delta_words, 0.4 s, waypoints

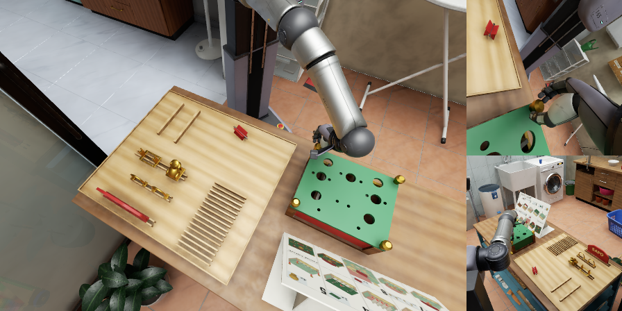R 251 630 378, 0 100 1, -5 -1 100, 28, tips 13 19 105, 20 60 105, 5 60 106, -9 34 55. Base. Camera 748, -2 88 48, 100 3 0

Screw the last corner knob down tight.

R down 1 cw 2 close 11t500506499i500495500m500494499r500500500 B499500500
